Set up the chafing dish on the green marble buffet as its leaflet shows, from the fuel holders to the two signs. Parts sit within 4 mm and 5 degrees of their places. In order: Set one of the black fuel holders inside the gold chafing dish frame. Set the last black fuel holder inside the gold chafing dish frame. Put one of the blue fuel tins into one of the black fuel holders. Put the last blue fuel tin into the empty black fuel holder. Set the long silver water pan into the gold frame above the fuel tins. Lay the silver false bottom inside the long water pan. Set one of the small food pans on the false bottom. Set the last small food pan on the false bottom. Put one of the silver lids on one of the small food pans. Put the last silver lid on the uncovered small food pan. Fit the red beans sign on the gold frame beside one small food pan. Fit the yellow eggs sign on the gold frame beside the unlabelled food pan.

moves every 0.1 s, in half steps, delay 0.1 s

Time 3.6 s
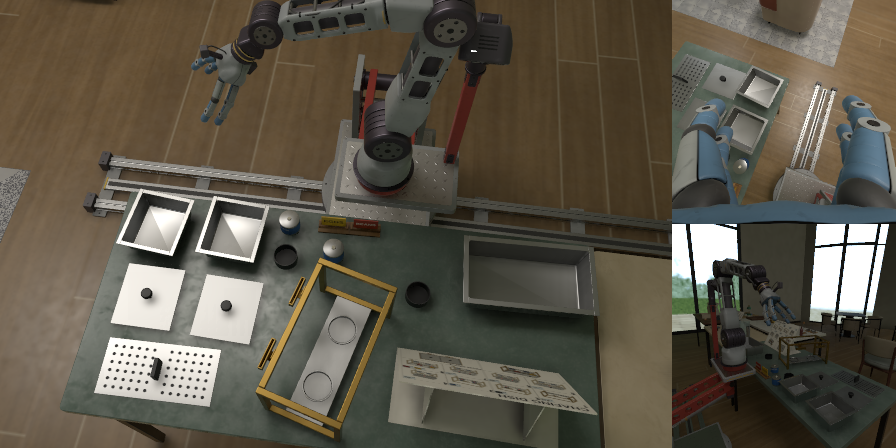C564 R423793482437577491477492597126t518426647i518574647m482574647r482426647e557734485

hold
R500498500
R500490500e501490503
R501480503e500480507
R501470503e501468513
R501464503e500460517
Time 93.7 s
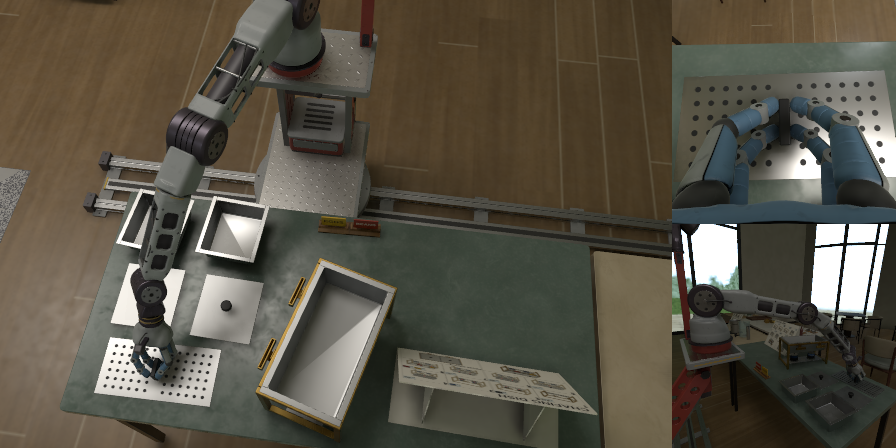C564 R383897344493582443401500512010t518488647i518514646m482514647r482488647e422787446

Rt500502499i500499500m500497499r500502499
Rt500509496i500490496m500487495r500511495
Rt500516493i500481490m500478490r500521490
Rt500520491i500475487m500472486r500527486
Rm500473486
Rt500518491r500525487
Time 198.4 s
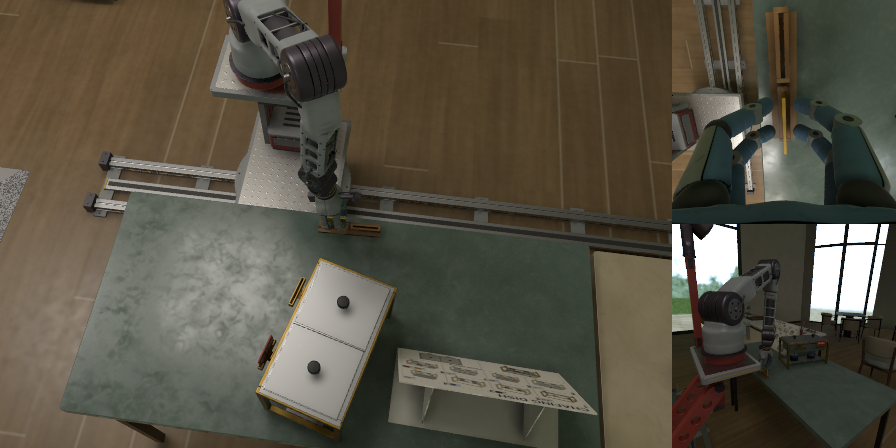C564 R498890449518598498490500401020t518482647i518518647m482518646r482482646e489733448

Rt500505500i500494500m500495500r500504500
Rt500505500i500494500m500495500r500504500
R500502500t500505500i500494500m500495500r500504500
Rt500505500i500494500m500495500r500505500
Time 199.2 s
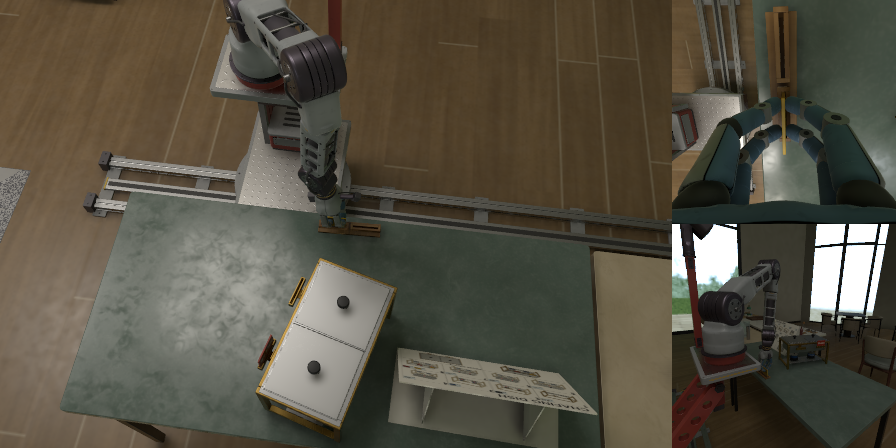C564 R498890449518598498490500401002t518491647i518508647m482508647r482491647e488734448

Rt500512496i500484494m500488494r500512494
Rt500517492i500477488m500480488r500520488
Rt500517492i500476487m500478487r500522488
Ri500476487
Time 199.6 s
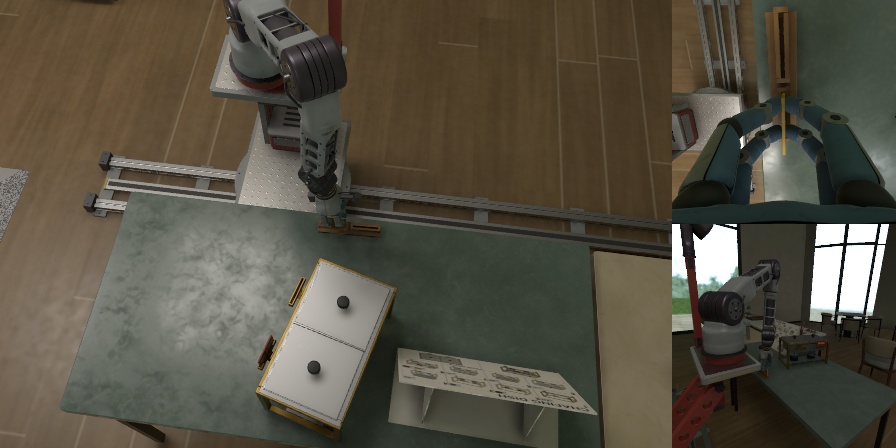C564 R498890449518598498490500401000t518493646i518507647m482507646r482492646e489734448

hold
hold
R500480500
R499458497502504501500
R495440489500516500500
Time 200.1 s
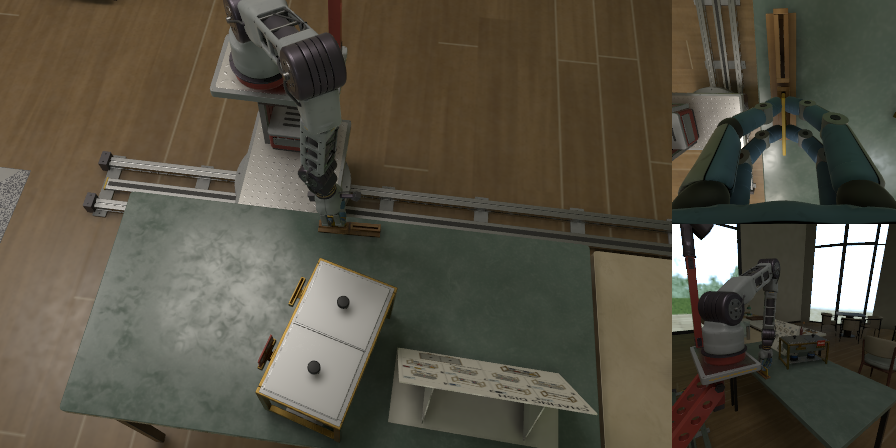C564 R498888449518598498489500401000t518493646i518507647m482507646r482492646e488732448

R490436479500528500500
R485440468500534500500
R484446460499538502500
R481454456499538502500
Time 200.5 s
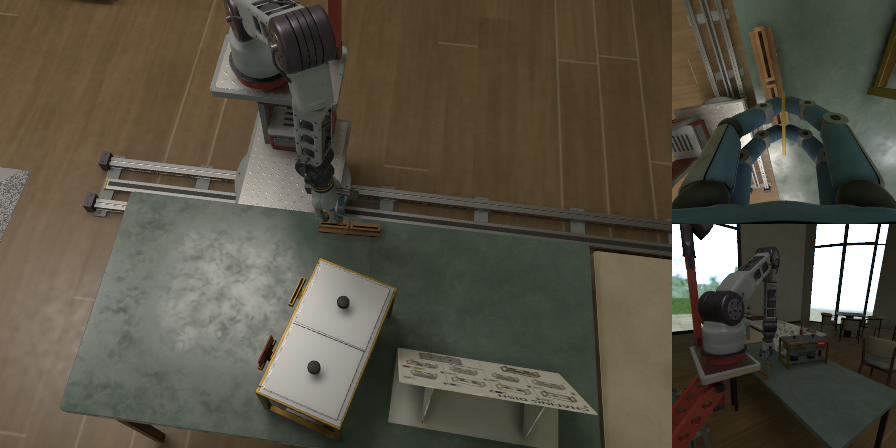C564 R496875444517598495471500404000t518493646i518507647m482507646r482492646e484720454

R481458453497538501500
R479464452496538502500
R479464452494540501500
R479466452494540501500
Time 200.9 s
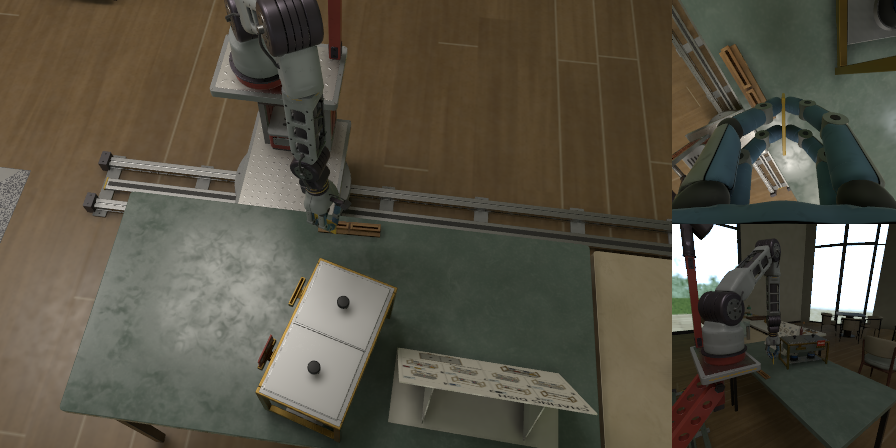C564 R492867435513598488446497416000t518493646i518507647m482507646r482492646e478713458

R478468454494538501500
R477470456496538502500
R476470457498538503500
R478470461499540502500
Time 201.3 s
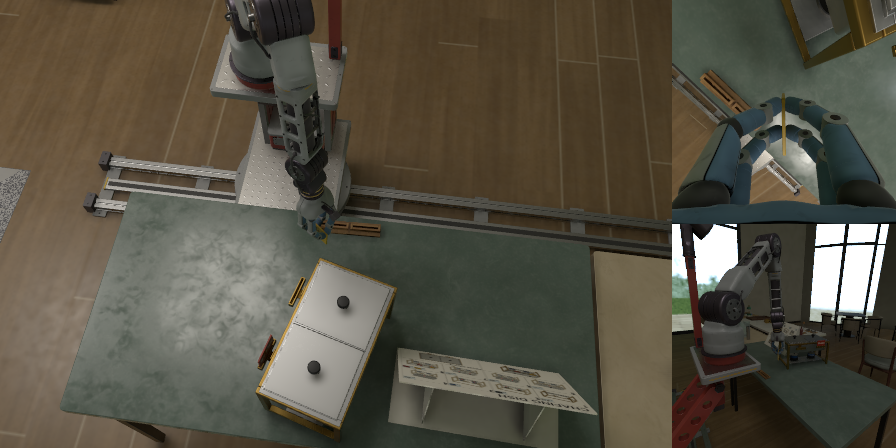C564 R487861425508598482425494434000t518493646i518507647m482507646r482492646e474709460

R481472463500538500500
R485470466501538498500
R488472468502538497500
R491472467503538495500
